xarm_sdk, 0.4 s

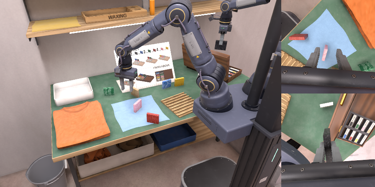R 426 -153 1137, 0 1 -100, 71 -71 -1, 14. L 301 541 1032, 0 0 -100, 71 71 1, 40. Base. Camera -613 795 1614, 79 -28 -55, -36 -93 -4
right.set_servo_cartesian([425.8, -152.7, 1136.6, -179.4, -0.3, 44.9])
right.set_gripper_position(110)
left.set_servo_cartesian([301.2, 540.8, 1032.2, 179.7, -0.1, 134.9])
left.set_gripper_position(309)
base.move(0.0, 0.0, 0.0)

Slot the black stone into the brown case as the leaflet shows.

right.set_servo_cartesian([468.1, -257.4, 1112.4, -179.8, 0.1, 34.8])
right.set_gripper_position(0)
left.set_servo_cartesian([301.3, 540.6, 1032.2, 179.6, -0.1, 134.9])
base.move(0.2, 0.0, 0.0)
